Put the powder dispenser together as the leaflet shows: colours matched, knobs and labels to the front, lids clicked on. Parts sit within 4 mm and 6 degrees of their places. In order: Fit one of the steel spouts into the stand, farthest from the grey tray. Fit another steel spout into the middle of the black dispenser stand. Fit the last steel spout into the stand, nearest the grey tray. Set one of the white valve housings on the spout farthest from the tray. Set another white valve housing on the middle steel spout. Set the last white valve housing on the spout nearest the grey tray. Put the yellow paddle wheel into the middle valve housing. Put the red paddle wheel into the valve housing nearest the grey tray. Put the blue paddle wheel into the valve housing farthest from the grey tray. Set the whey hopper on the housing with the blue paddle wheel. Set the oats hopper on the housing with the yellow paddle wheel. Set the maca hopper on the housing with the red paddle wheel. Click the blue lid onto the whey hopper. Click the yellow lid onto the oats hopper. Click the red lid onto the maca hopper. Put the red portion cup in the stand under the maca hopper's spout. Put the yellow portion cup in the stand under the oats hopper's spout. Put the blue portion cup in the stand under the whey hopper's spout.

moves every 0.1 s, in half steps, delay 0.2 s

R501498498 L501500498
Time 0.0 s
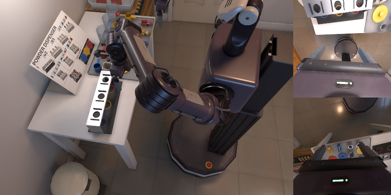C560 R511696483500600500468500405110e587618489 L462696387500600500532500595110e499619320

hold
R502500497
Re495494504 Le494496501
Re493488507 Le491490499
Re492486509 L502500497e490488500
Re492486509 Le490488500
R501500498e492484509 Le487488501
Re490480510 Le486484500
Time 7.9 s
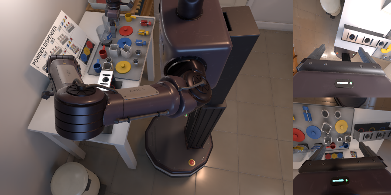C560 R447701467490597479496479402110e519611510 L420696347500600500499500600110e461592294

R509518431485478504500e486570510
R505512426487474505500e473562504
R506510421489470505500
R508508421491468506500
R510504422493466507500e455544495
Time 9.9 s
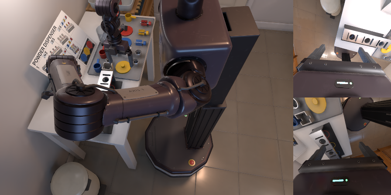C560 R455708419505598483594489467110e475624497 L420696347500600500499500600110e461591294

R498496518513484506500e484474481
R499496516514488505500e483478486
R498496513511490505500e486480485
R497498512508492503500e491484489
R499498509506494502500e493488493
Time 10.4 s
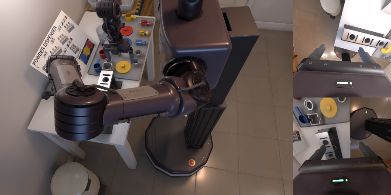C560 R454707423501600496598498481110e472617493 L420696347500600500499500600110e461592294

R501498506503496502500e496494495
R503498502
hold
hold
hold
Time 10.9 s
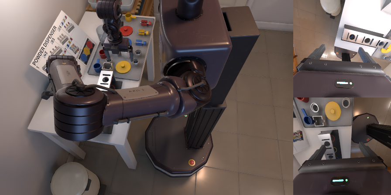C560 R453707425500600500599500485110e471615493 L420696347500600500499500600110e461591294

hold
hold
R504498498
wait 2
R501500498500500500460 L504498498
R498504503500500500460 L509498494
R494512513500500500460 L519496486e505512479
R486522524 L534494475e511524456
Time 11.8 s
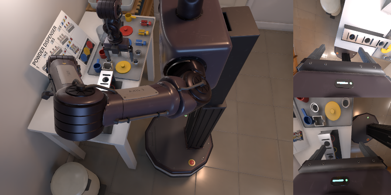C560 R453707425500600500599500485110e471615493 L421696347500600500499500600110e462591294

R478534536502500501466 L548490462e521528441
R469548549 L563488451e536518433
R460558558500500500500 L577486441e553508430
R457562565 L584492438e562508431
R456564567 L588502439e565518433
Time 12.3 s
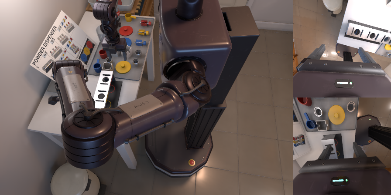C560 R446717435500600500599500485070e476621497 L433694337500600500499500600110e471596276

R454564568 L588518442e565530438
R454564568e502532501 L585536447e559540446
R455564566502500501500e497534498 L578556457e547554452
R460560562e487526494 L573570468e536572459
R465550551 L565580476e526578469
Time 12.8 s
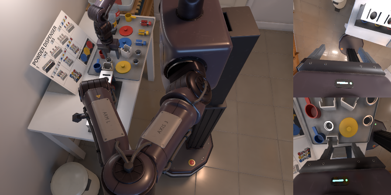C560 R434736454501600500599499485063e478628499 L456699321500600500499500600110e489606259

R472538541 L558586482e522574479
R481526528 L555590484e524572483
R491514516 L552592487e525562488
R498504506 L550594488e522554493
L547594491e522552493
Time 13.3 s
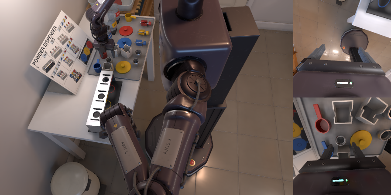C560 R425748466501600500599500485063e475632497 L473723316500600500499500600110e497627252

R500498500 L546594490e519546496
L546596490e509538501
L542596492e501538506
L538598494e492542509
L537600496e490552515
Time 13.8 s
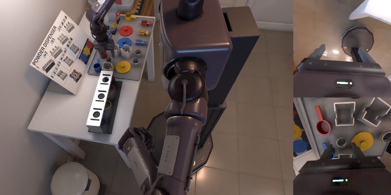C560 R425748467500600500599500485063e475632497 L485751313500600499499501600110e500639252

L534600497
L531598497
L530600499
L529600500
L527600499
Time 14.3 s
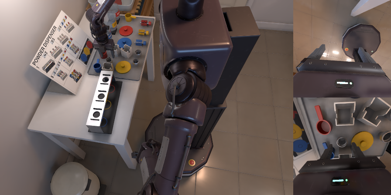C560 R425748467500600501599500485063e475632497 L494779312500600499499501600110e495656259

L527600499
L527600499
L527602499
L526600498
L526598498
